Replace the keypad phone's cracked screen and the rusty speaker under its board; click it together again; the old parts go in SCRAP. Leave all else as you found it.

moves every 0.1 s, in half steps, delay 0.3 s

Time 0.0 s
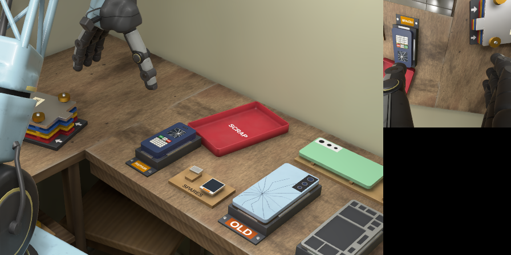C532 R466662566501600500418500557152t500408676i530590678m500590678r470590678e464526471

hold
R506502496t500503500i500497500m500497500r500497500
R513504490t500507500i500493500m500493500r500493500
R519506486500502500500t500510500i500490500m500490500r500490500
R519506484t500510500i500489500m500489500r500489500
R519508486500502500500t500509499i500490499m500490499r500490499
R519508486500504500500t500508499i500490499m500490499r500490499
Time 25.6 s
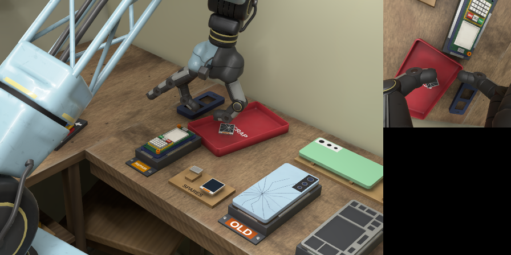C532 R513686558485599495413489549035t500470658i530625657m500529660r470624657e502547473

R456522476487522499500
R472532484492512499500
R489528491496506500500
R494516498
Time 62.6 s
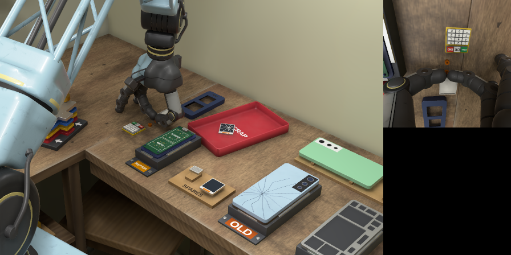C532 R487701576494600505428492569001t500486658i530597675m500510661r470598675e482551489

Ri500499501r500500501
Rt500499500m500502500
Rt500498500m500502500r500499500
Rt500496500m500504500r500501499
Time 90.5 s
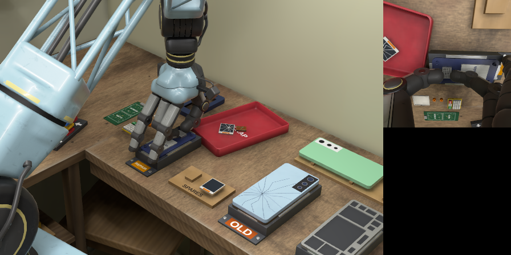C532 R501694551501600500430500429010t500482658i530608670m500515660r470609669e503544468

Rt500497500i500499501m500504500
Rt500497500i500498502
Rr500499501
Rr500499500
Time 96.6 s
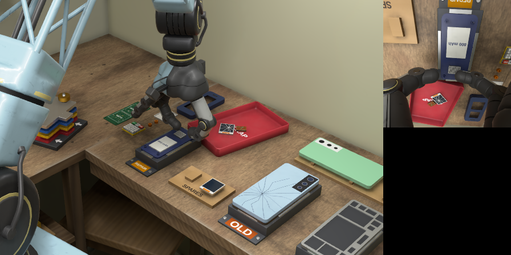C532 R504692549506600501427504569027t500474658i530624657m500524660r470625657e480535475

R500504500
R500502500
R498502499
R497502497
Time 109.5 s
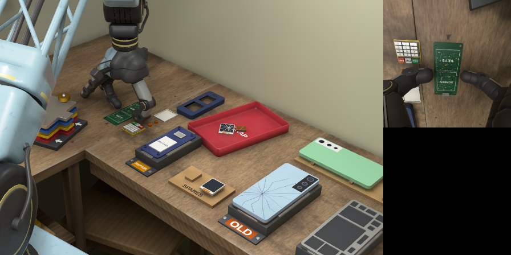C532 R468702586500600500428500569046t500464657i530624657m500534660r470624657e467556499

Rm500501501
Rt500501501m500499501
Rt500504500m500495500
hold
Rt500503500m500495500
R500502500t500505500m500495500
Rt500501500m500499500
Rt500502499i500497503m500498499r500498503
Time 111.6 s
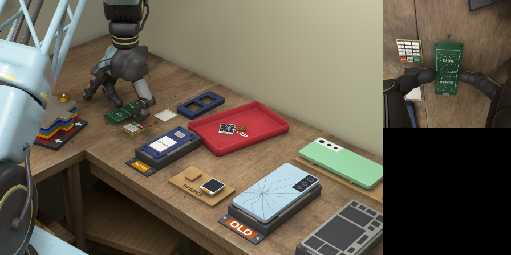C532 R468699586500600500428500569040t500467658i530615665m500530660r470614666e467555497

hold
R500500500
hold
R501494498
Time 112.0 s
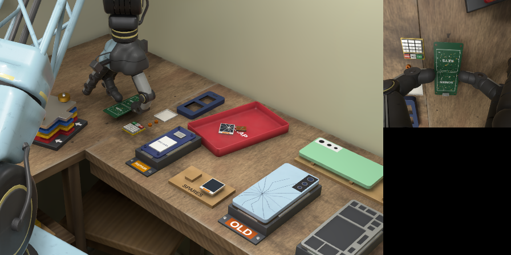C532 R468697586500600500428500569040t500467658i530615665m500530660r470614666e467554497

R503472497
R509450489
R525450458
R544470429
R556486415
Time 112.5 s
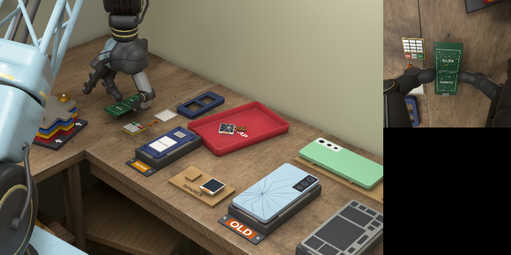C532 R469695586500600500428500569040t500467658i530615665m500530660r470614666e467552496

R558494411
R556500410
R556500410
R556502410e519468454
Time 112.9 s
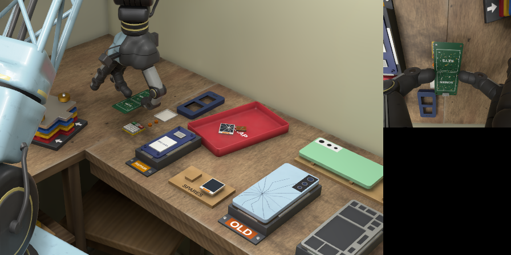C532 R478687571500600501428499569040t500467658i530615665m500530660r470614666e472539483

R553506418
R539516440
R523524464
R510520485
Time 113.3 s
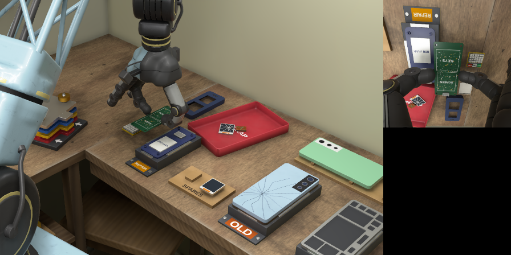C532 R491688552500600501427499569040t500467658i530615665m500530660r470614666e478533473

R502510494
hold
hold
hold
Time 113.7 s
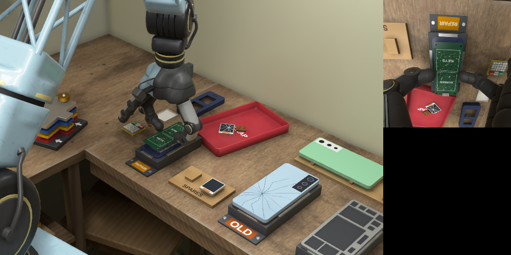C532 R495692545500600500427499569040t500467658i530615665m500530660r470614666e480533472

R500506500
R500512500
R500512500
R500506500
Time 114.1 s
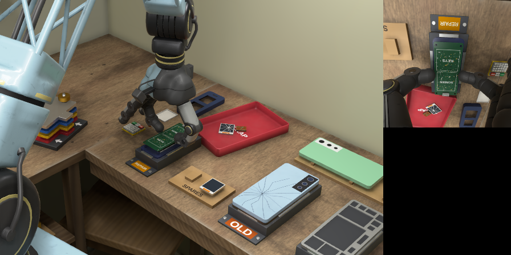C532 R495692545500600500428500569040t500467658i530615665m500530660r470614666e480533472

R500502500
hold
hold
R500500500
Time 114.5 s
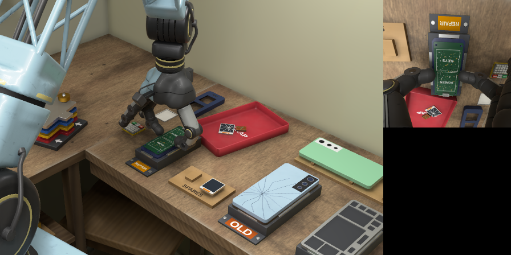C532 R495694545500600500427500569040t500467658i530615665m500530660r470614666e480534474

Rt500501500r500499500
Rm500499500r500499500
Rt500499500m500501500r500501500
Rr500501500
Rt500498500m500502500
Rt500496500i500504497m500504500r500503497
Rt500496502i500507495m500505502r500507494
Ri500508494r500509493
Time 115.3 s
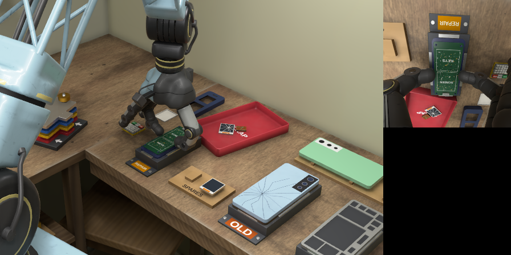C532 R495694545500600500427500569041t500466658i530615665m500531660r470614666e480535474

Ri500505495r500507494
R500496500i500503497r500504496
R500494500
R500490500i500502498r500505496
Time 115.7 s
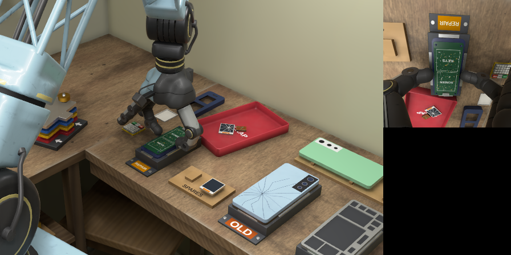C532 R495694545500600500428500569049t500463659i530622660m500535662r470622660e480535474

R500488500r500505496
hold
Rr500503497
hold
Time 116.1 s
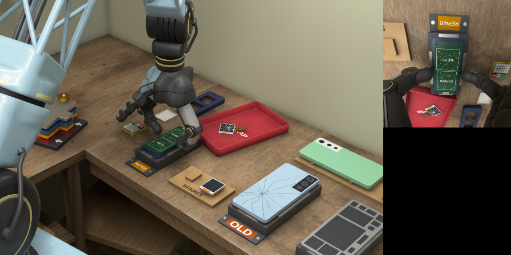C532 R495692545500600500427500569050t500462660i530624657m500535662r470621661e480533473

hold
R496488516t500502498m500498498
R491478533t500505498m500495498
R486482550502498501500t500508498m500492498
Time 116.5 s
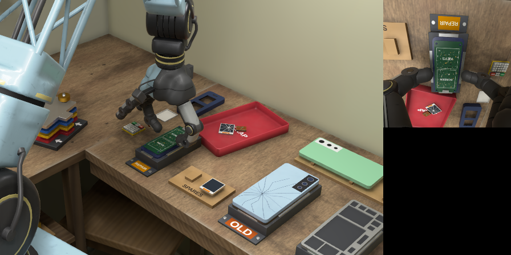C532 R495692545500600500428500569050t500462660i530624657m500535662r470624657e480533473

R484494560t500510499m500490500
R484500567502500501500m500488500
R483500569t500509500m500488500
R482500566502500501500t500510500m500495500
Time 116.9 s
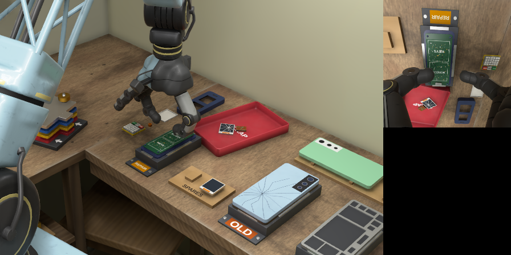C532 R493689551499600501427499568042t500466658i530624657m500531660r470625657e479534474

R483504564503500503500m500495500
R485518559t500498499i500499501m500495498r500499501
R487532549t500505495i500496504m500482491r500495505
R492540529t500499500i500501500m500499500r500501500
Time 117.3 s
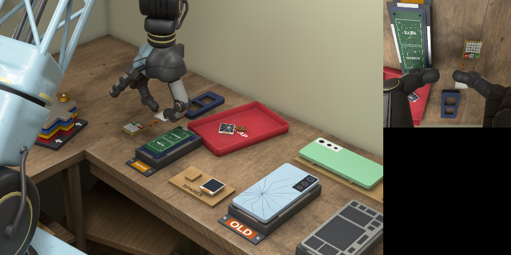C532 R490689566499600501427499568019t500476658i530624657m500519660r470625657e478540481

R498538510t500503501i500501499r500501499
R500524500t500504499i500499500m500499500r500501499
R500510500t500502501i500501499m500504502r500501499
Rr500503497
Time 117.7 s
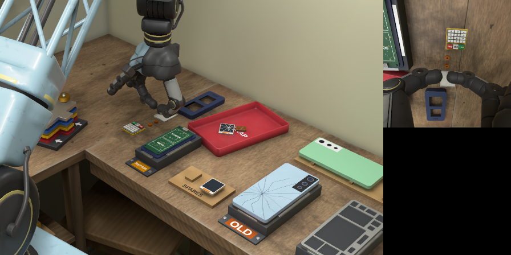C532 R487696576498600501427497569006t500480656i530623658m500510657r470624658e478550490

R501500498
Rm500502501
hold
R500500500
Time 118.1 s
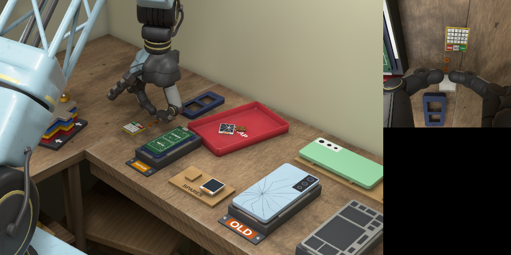C532 R487698576498600502427497568009t500482657i530625657m500515659r470622659e478550490

R500508500
R500514500
R500514500
R500508500
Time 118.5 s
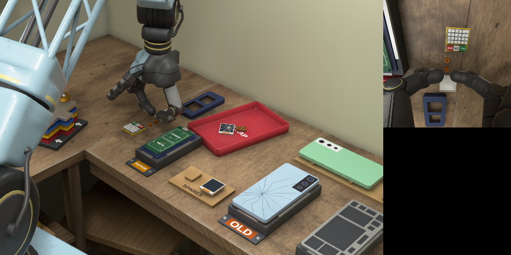C532 R487699576498600502427497568011t500482658i530625657m500516660r470622659e478551490

R500506500
R500504500
hold
R500500500
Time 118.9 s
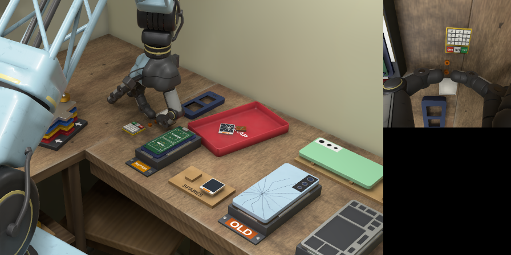C532 R487701576498600502427497568011t500482658i530625657m500516660r470622659e478552491

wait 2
Rt500504500m500497500r500502498
Rt500505500m500495500
Rt500505500
Rt500504500m500495500r500503497
Rt500504500m500495500
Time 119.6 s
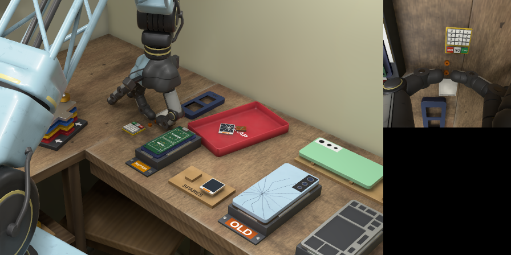C532 R487701576498600502427497568008t500483658i530625657m500515660r470622660e478552491

Rt500499500m500499500
Rt500501499i500497503m500497498r500502498
Rt500502497i500493506m500495496r500498502
Rt500502498i500493506m500496497r500495504
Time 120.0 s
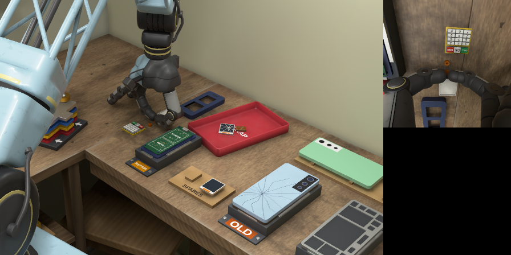C532 R487701576498600502427497568001t500487659i530625657m500511661r470621660e478552491

Rt500504498i500492506m500495498r500494505
Ri500492506r500494504
Ri500492506r500495504
R500498500i500492505r500496503
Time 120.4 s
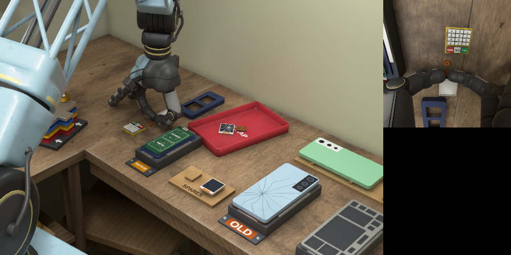C532 R487701576498600502427497568001t500486658i530619662m500510660r470617664e478552491

R500494500i500492505m500495497r500495503
R500488500i500493504r500499501
R501482498t500503498i500493504
R500480500i500494503r500498501
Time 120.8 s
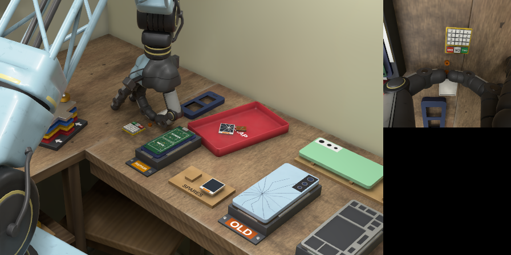C532 R486701576498600502427497568001t500486658i530610668m500510660r470612668e478552491

R500480500r500499501
R500484500
Rr500499501
Rr500500499
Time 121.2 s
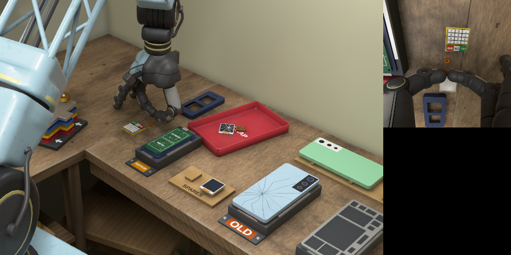C532 R487697576498600502427497568001t500486658i530602673m500510660r470609669e478550490

hold
hold
R502474494500494500500
R507452488500484500500
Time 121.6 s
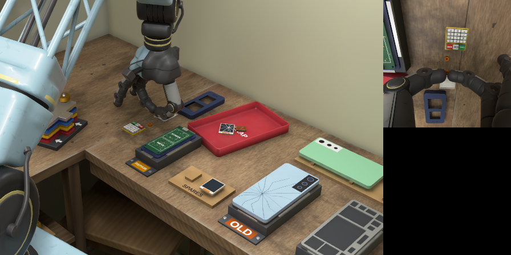C532 R487696576498600502427497568001t500486658i530601673m500510660r470609670e478549489

R519452475502462501500
R531472461500442500500
R533490455498430499500
R530494458501428498500
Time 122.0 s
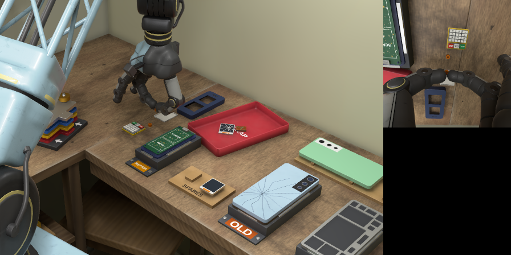C532 R487689574498600502421497562001t500486658i530601673m500510660r470604673e480544484

R531500456501428498500
R533504455500432500500
R528514462498448499500
R522522472498466499500
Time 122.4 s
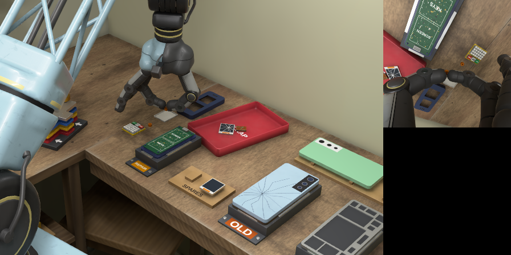C532 R494687566498600501402498521001t500486658i530601673m500510660r470604673e488542478

R510518487500484500500
R504508495
hold
hold
